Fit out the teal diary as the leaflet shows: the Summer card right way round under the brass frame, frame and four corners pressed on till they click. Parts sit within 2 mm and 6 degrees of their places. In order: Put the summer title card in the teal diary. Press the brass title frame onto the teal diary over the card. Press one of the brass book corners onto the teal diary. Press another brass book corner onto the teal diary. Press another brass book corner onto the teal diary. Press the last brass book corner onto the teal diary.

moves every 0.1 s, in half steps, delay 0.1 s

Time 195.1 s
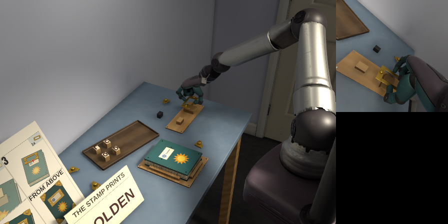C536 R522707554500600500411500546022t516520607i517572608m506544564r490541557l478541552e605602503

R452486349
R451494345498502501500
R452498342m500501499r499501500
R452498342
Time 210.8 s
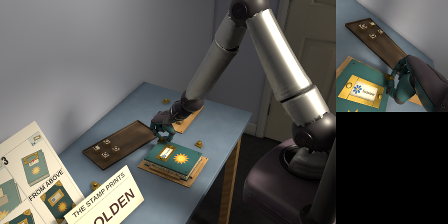C536 R495711500501600499419501558002t517534606i518558608m506545563r489543556l478542551e553579471

R500484512474500492500
hold
hold
hold
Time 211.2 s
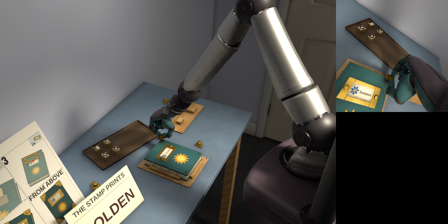C536 R495709502504599488419511557002t517534606i518558608m506545563r489543556l478542551e557579474

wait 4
R502500499
hold
hold
hold
R500496500
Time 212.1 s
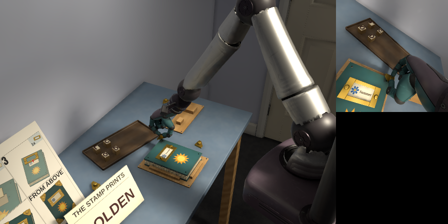C536 R495709501505599487419512557002t517534606i518558608m506545563r489543556l478542551e557579475

R499484505
R495468515501502502500
R484462540
R473466568504504502500
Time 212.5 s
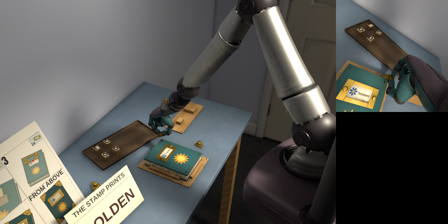C536 R494706503504599487419511558002t517534606i518558608m506545563r489543556l478542551e558578474

R459476599504504502500
R449486621505504504500
R444492636505504504500
R441496643508506505500
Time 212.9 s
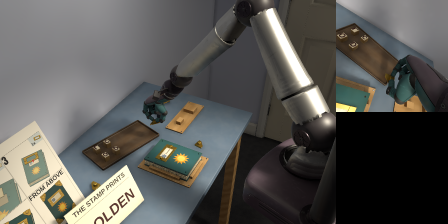C536 R488703515503599488420509559002t517534606i518558608m506545563r489543556l478542551e557580477

R442498644508506505500
R441502643508506505500
R445516631508504505500
R452532615507504503500
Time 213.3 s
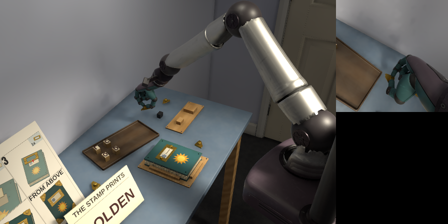C536 R477703541500600492422506562002t517534606i518558608m506545563r489543556l478542551e553592485

R464554584
R477568556504502502500
R489570528
R497562511t501505498
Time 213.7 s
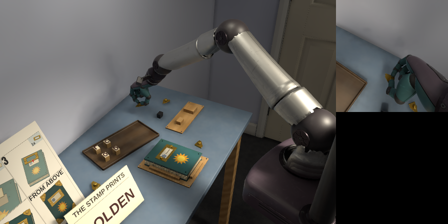C536 R471711555500600494422504563002t517534606i518558608m506545563r489543556l478542551e548607492

R499546503
R500534500
R502524499
R502518499
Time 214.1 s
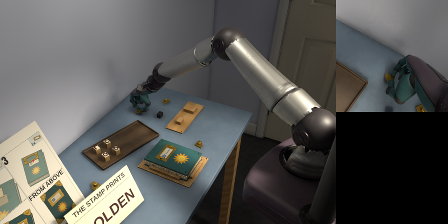C536 R471719556499600494423503563002t518534606i518558608m506545563r489543556l478542551e547614494

hold
R502506499
hold
hold
Rt500504499i501494497
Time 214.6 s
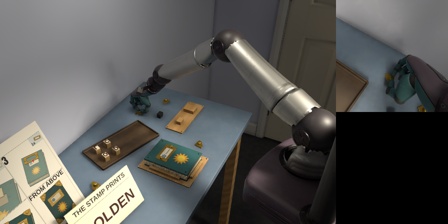C536 R471720556499600495423502563002t518534606i518558608m506545563r489543556l478542551e546616494

Rt500501500i500498499
Rt500499500i500501500
Rt500496501i500503500
Rt500494501i499506500
Rt500493502i499508500m500499505r500498503l501498502
Rt500498500i499505500m500498507r500499503l500499503
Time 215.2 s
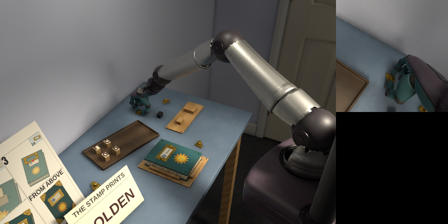C536 R471721556499600494423503563009t518529607i518562608m506545563r489543556l478542551e546616494

Rm500498508r500498507l501498506
R502498499500504500500t500502499m500500506r500500504l500499503
R503496498502522499500m500501504l500500502
R503496498503544498500m500501503r500500502l501499503
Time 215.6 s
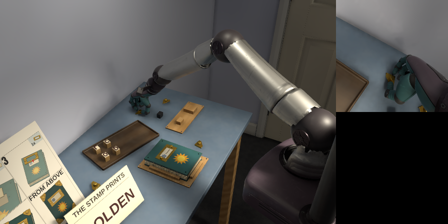C536 R471721556499600494423503564011t518528607i517565608m506543572r490541562l478540556e546616494

R502494496506560499500
R503494498508568498500r500500502
R503496501508572498500r500500502l500500501
R503496501507568496500
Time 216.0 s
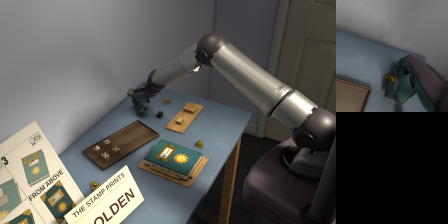C536 R471721555499600497447502584011t518529606i517566608m506543574r490541564l479539559e533613483

R500496500507550496500l500500501
Rr500499501
hold
hold
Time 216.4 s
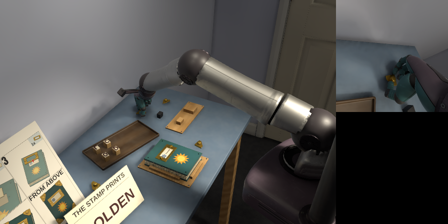C536 R471721555500600499470501595010t518529606i517565608m506543574r490541566l478539560e520619468

R503498501500502500500
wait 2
R505498501
R508496502501500502500
hold
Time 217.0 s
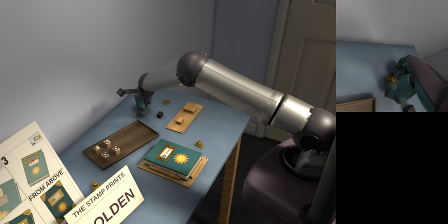C536 R471721556500600500471500596010t518529606i517565608m506543574r490540566l478539560e520620467

hold
hold
hold
Rt500505500i501495500
hold
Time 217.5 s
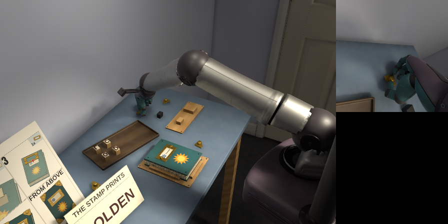C536 R472721556500600500471500596010t518529606i517565608m506543574r490540566l478539560e520619467

Ri501495500
Ri500495500
Rt500501500i500495500
Rt500498500i500499500
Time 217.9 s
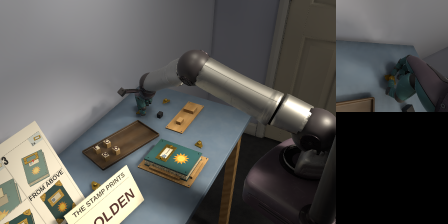C536 R472721556499600500471500596003t518534607i518559608m506543574r490540566l478539560e520619467

Rt500500498i500499498m500500499r500500499l500500499
Rt501503497i501497497m500500497r500500497l501500497
Rt501505497i501495497
Ri501496498m500500497r500500497l501501497
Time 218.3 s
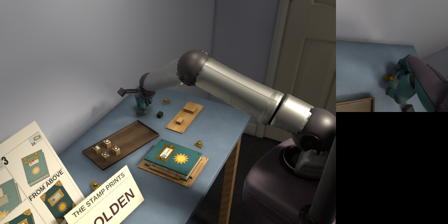C536 R472721556500600500471500596002t518534605i518558607m507544572r490540564l479539558e520619467

R503488498t500505499i501494498m500500497r500500497l501501497
R503470498t500503500i501496499m500500497
R504444495t499501500i500497500m500500497r500500497l500500498
R508418486m500500497r500501498l500501498
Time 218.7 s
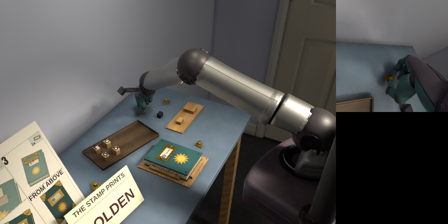C536 R472718556499600500471500596002t518534606i519558608m507544569r490540561l479540555e520618467

R519408461497498499500l500501499
R534414424495496499500t500501499i500497498
R548436390492492498500t501503499i501496498r500501500
R558462367489492497500i501495498r500501499
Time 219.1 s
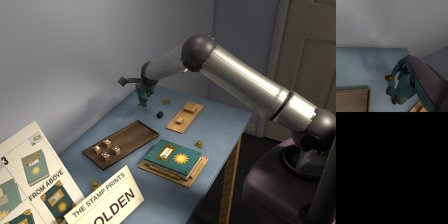C536 R475705549500600499470501595002t517534606i518558608m507544566r490541559l479541554e523605462

R562482355489490497500t500504498m500501499l500500499
R565494351489490497500t500505498i501494497m500501498r500501498l500501499
R563500353489490497500t500506498r500501498l500501498
R560502359489490497500t500506497i501493496m500501498r500501498
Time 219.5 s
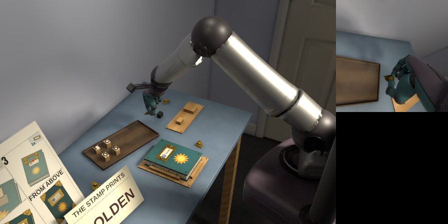C536 R484702526501600494465506594002t518534606i518558608m507545565r490542558l478541553e528589451

R555508374489492497500
R549514391491492496500
R538526416t500504498i501495497m500500499
R525536445495496499500t500503499i501496498m500499501
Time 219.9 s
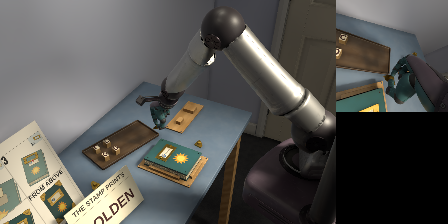C536 R492703506503599489461511591003t517534606i518558608m507545563r490543557l478542551e533580442

R515536470m500499502r500500501l500499501
R509524488m500499503r500499502l501499502
hold
hold
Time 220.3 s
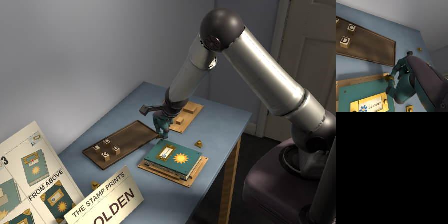C536 R495709501503599487460513591002t517534606i519558608m507544565r490542558l479541553e532581441

hold
hold
R501504502495502499500
R501510502492504498500
R502512503
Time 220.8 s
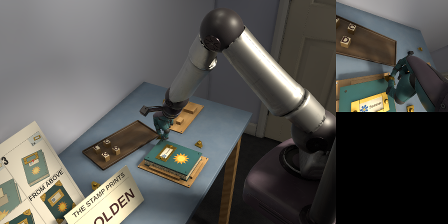C536 R495709501504599486461515591002t517534606i519558608m507544566r490542559l479541553e532581441

R503512501
R503506498
R505504492
R505502492
